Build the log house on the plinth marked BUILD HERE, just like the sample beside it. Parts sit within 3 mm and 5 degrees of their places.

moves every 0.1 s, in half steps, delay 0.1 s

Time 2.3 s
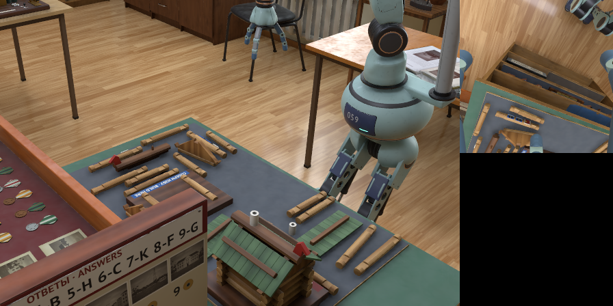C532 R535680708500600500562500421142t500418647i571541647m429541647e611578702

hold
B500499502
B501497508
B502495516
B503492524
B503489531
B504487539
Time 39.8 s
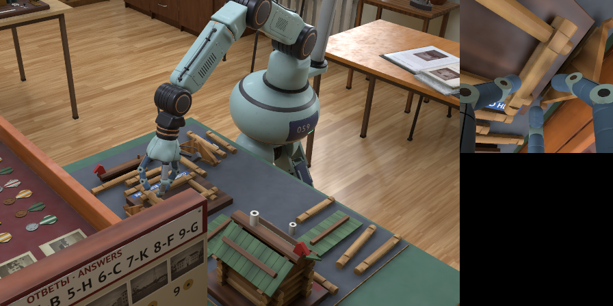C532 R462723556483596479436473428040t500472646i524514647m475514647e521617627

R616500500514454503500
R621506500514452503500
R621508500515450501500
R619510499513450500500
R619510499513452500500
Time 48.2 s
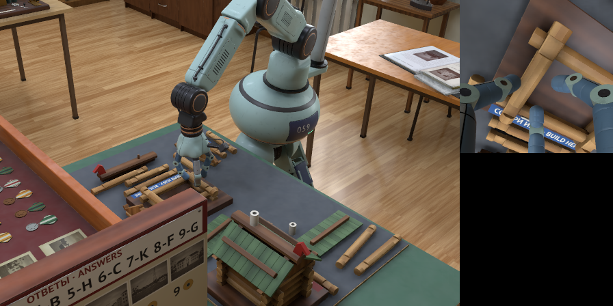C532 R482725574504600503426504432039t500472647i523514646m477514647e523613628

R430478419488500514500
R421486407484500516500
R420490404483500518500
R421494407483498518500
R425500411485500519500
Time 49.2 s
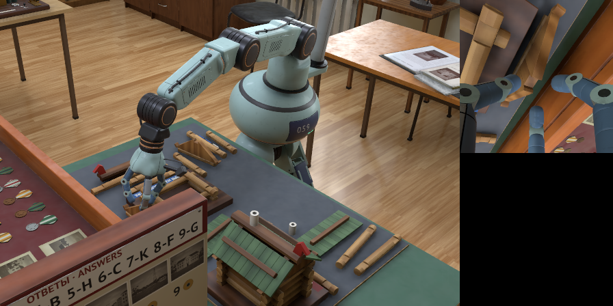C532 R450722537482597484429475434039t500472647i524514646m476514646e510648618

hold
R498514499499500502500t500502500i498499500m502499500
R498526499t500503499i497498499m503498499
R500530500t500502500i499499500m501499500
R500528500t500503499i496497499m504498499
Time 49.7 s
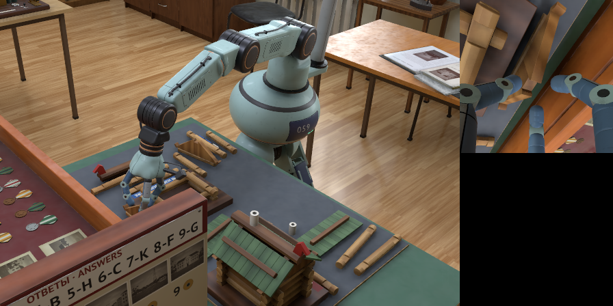C532 R450725537481597483429474435035t500474646i522513646m478513646e510650618

R500522500t500499501i501500501m499500501
R500516500t500503499i496498499m504497499
R500510500t500499501i502501501m499501501
hold
R499502502i502501501
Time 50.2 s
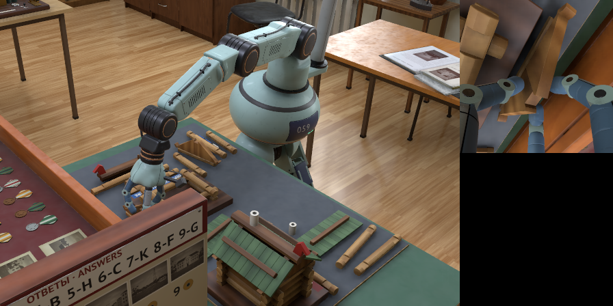C532 R450730537481597483429474435032t500475646i520512646m480512646e510652618

hold
R500500500m499500500
hold
Rt500506500i495497500m504497500
Rm509495500
Rt500506500i495497500m505497500
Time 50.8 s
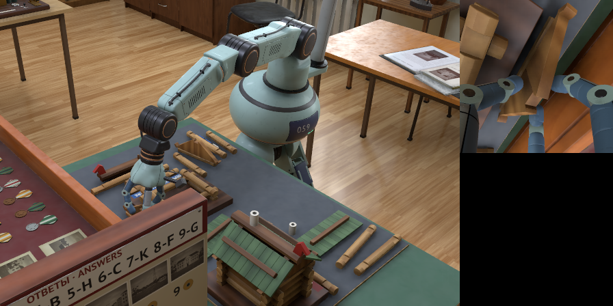C532 R450730537481597483429474435030t500477647i520511647m480512647e510652618

Rt500506500i495497500m505497500
Rt500502499i498499499m502499499
Rt500505497i494497497m507496497
Rt500508495i491494494m511493494
Rt500510495i489493494m512492493
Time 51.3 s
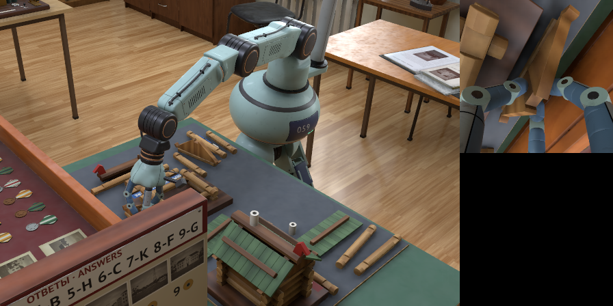C532 R450730537481597483429474435017t500482646i514509646m487509646e510652618

R500496500i493494496m507493495
R504478502t500510496i494495497m506494496
R511456508i497495498m504494497
R533436523
R557428538501500498500
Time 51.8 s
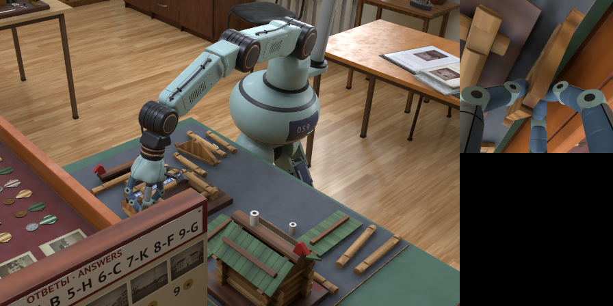C532 R452724538481597483429474435010t500482646i508508643m493508643e514639619

R577438551504500497500
R589456562
R596474566504500497500
R598484567i498494498m503493498
R597494569504500497500
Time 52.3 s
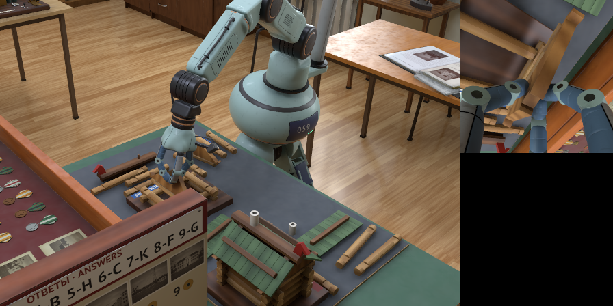C532 R475711554482597484429476434010t500482646i508508643m493508643e531607629

R597502569505500496500
R598510567
R596518566505500496500
R596526566t500511495i498494498m502492497
R594534565
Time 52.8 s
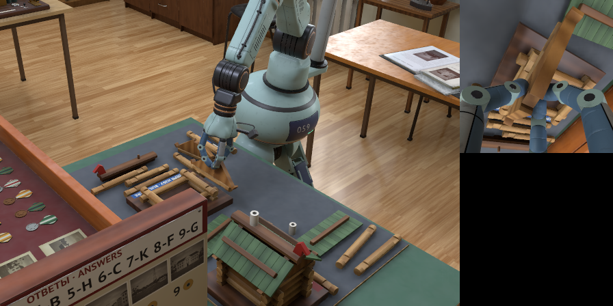C532 R502713573484598486429479433010t500482646i508507643m493507644e545594639

R587542561502500496500
R574548552
R551544537504500497500
R529536523
R513520509
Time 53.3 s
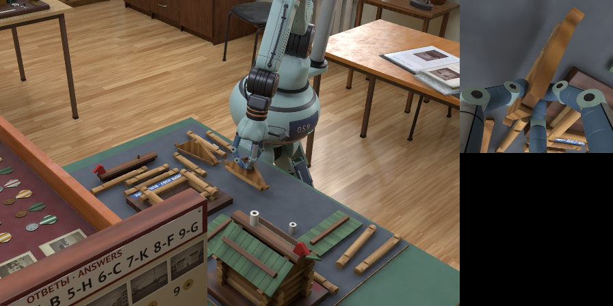C532 R521725587485598488428481433010t500482646i508507643m493507644e552592639

hold
hold
Ri499493498m501492497
R498500499501500498500
R496500498508502489500
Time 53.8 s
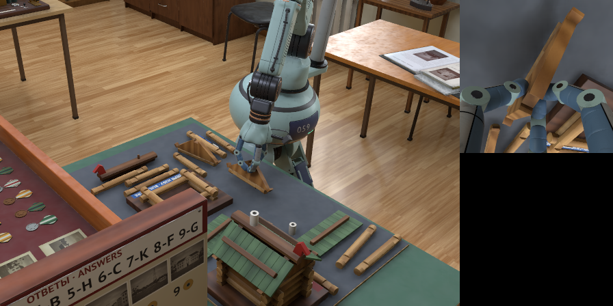C532 R522726588486598488428482433010t500482646i509507643m493507644e552593638

R495502497518502480500
R495502497520500477500
R497502496520500477500
R499502497512502486500
Ri500494498m500492498
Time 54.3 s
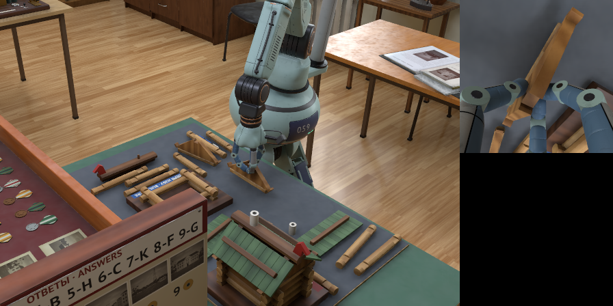C532 R522727588504600504426505433010t500482646i509507643m493507644e545598634

R500504500
R499508502
R500510500
R500510500
R500510500
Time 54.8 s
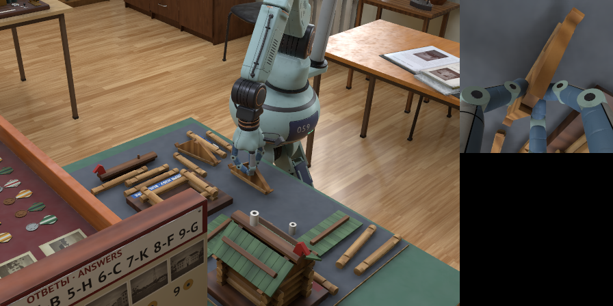C532 R522729588504600504426506433010t500482646i509507643m493507644e545599633

R500508500
R500506500
R500506500
Rt500512494i501494499m499492498
hold
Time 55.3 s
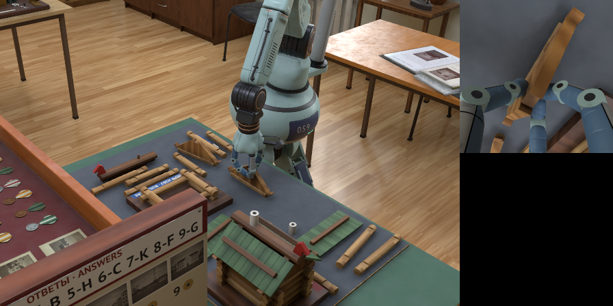C532 R522731588504600504426506433010t500482646i509507643m493507644e545600632

hold
Rt500506498i500497500m500496500
Rt500500501i500499500m501500500
Rt500498500i502501500m498501500
Rt500496499i504502500m496502500
Rt500490499i512506501m486506501
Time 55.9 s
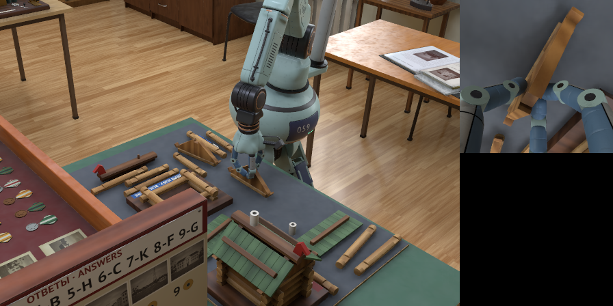C532 R522731588504600504426506433015t500479647i510508643m491508644e545600632

Rt500483499i519510502m479510502
Rt500488500i516508502
Ri511505502
Rm495502501
hold
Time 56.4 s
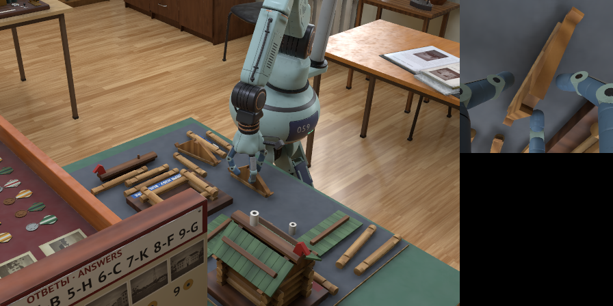C532 R522731588504600504426506433053t500464646i529517646m471518646e545600632

R500488500
R500466500i501500500
R492448502501504498500
R479440505501510498500
R452444508500522500500
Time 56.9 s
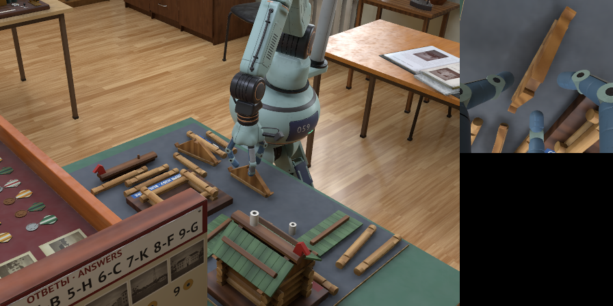C532 R519721588505600504423506436055t500464646i530517646m470518646e545595637

R417450514499540502500
R391462520499552502500
R380472523498558499500
R380484523498560499500
R383494523500558500500
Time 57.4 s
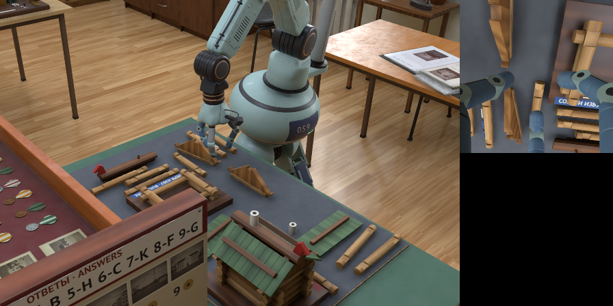C532 R491711593506600500402506479055t500464646i530517646m470518646e533594643

R381502522500558500500
R380508523500558500500
R382514524500556500500
R382520524498556499500
R385528524498556499500
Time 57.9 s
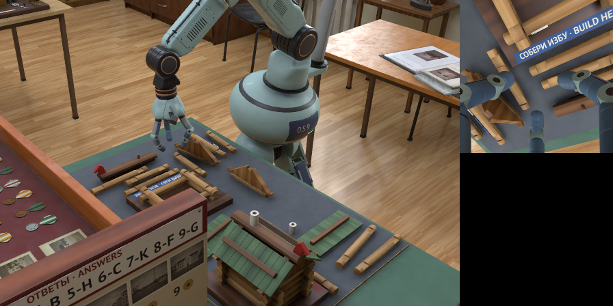C532 R458714600507600496406508534055t500464646i530517646m470518647e513604644

R386534522501554498500
R391542520501550498500
R401552519498544499500
R423552515498534499500
R452544508500520500500
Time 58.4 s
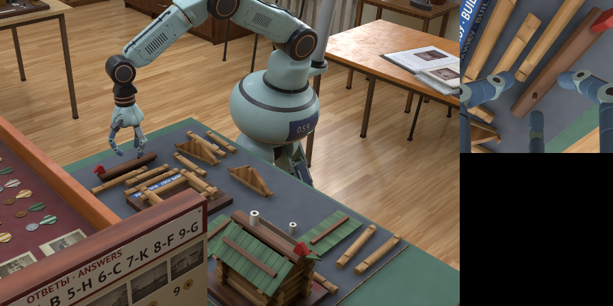C532 R430726605508599493430510571055t500464646i530517646m470518646e493623646

R476530503499510502500
R493514501
hold
R500500500
hold
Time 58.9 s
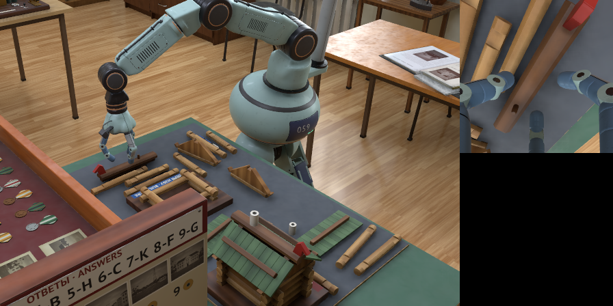C532 R427730606507600493433510574055t500464646i530517646m470518647e490627647

R500506500
R502514501
R502522501501500498500
R502524501
R500520500
R500514500
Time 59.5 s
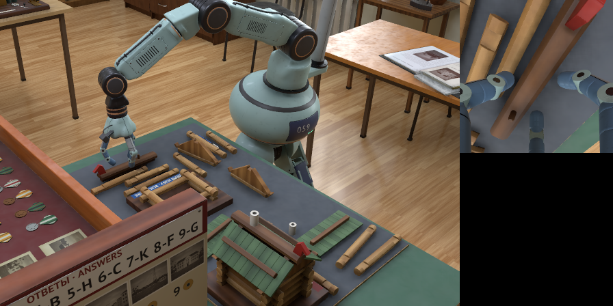C532 R427734606507599493433510574055t500464646i530517646m470518646e489630646

R500510500
R500506500
hold
hold
hold
Rt500512500i490494500m510494500
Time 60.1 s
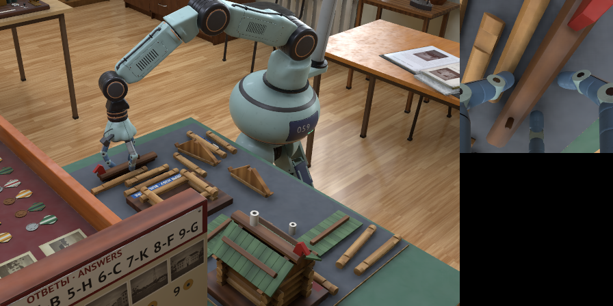C532 R427736606507599493433510574055t500464646i530517646m470518647e489631646

hold
Rt500508500i493496500m507496500
Rt500500498i499499498m501499498
Rt500504497i496496497m504496497
Rt500508496i493494495m507494495
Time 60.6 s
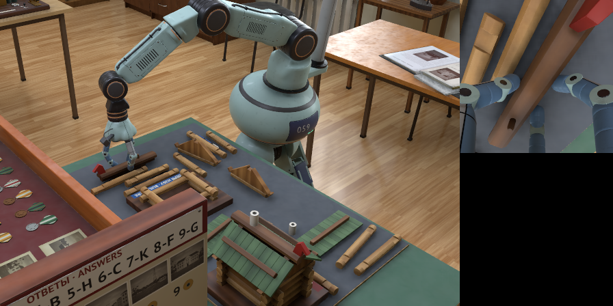C532 R427736606507599493433510574039t500471646i523514646m478514646e489631646

R497490501i494494497m506494497
R496474503t500510497i493494498m506494498
R489466512t500511497i495494499m504494499
R478470524502500501500
R474484527504500502500i497493498m503493498
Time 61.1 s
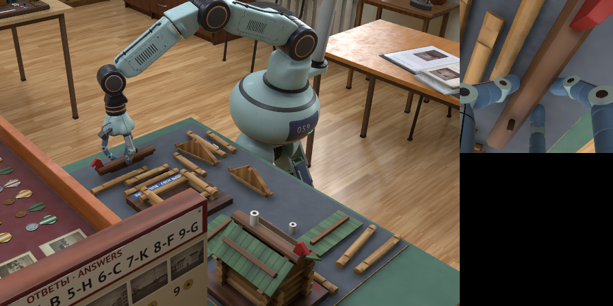C532 R424730609507600494433509574034t500472646i519513645m481513645e489628648

R483506518
R492514510t500509497i494494497m507494497
hold
hold
hold
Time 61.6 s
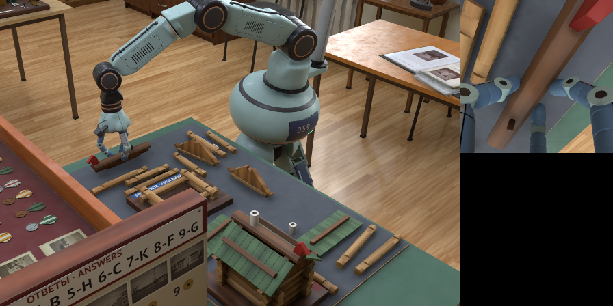C532 R422732611506600495433508574032t500472646i518513645m483513645e487630649

R500502500501500503500
R500506500503500506500
R501510498
R501512498
R500510500
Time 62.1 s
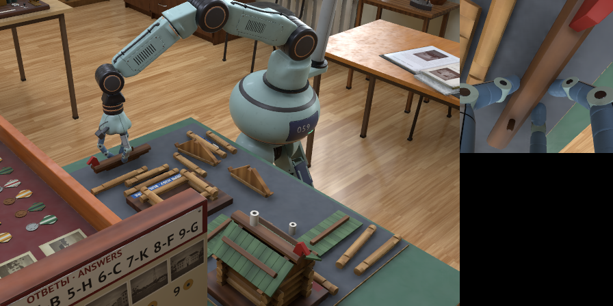C532 R422734611504600496433505574031t500472646i517513645m483513644e488630648

R500510500
R500510500
R500508500
R500506500m503494498
R500506500
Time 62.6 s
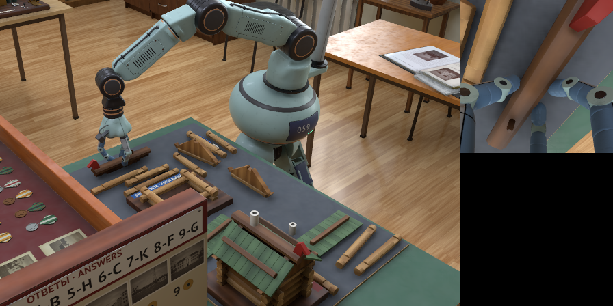C532 R422736611504600496433505574031t500472646i517513645m483513644e487631648

R500504500
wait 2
Rt500505499i498497499m501497499
Rt500501500i499500500m501500500
Rt500498500i502501500m498501500
R500502500t500496499i504502500m496502500
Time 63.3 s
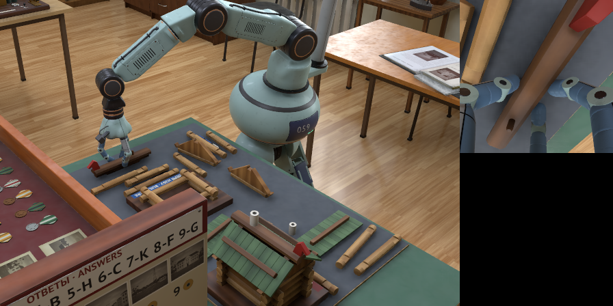C532 R422736611503600496433505574033t500471647i517514645m483514645e487632648

Rt500493500i510504501m490504501
Rt500493500i511504501m488504501
Rt500498500i509502501m491502501
Ri505501501m495501501
R500486500
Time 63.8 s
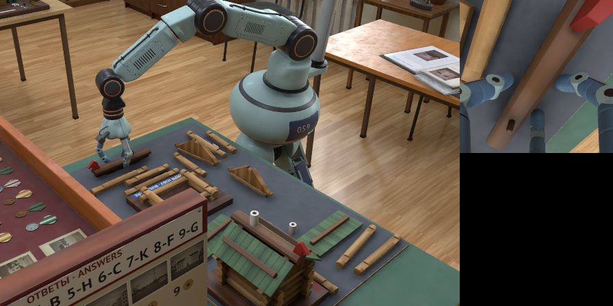C532 R422737611504600496433505574053t500464646i528517646m471517646e487632648

R500464500m499500501
R500440491502500501500
R501422473i501500500m499500500
R502432451504498502500
R501466435504498502500
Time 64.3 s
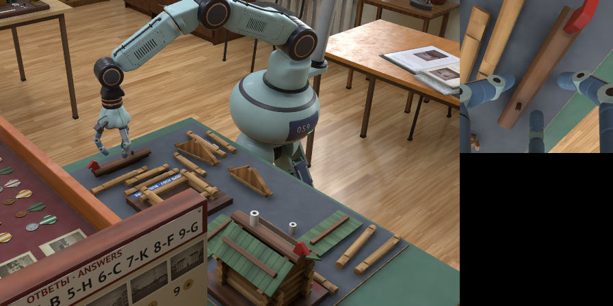C532 R422723607503600497433504574054t500465646i530518646m470518647e491627647

R502508426504498502500
R503546424503498504500
R501562439503498504500
R501556464
R500536487
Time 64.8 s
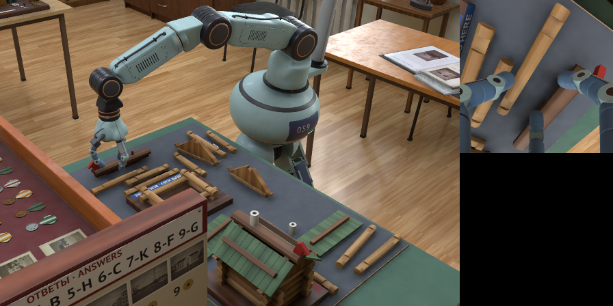C532 R422730589500600501431500573055t500465646i530518646m469518646e490644638

R500516496
hold
hold
hold
R499508502t500504500i496498500m504498500
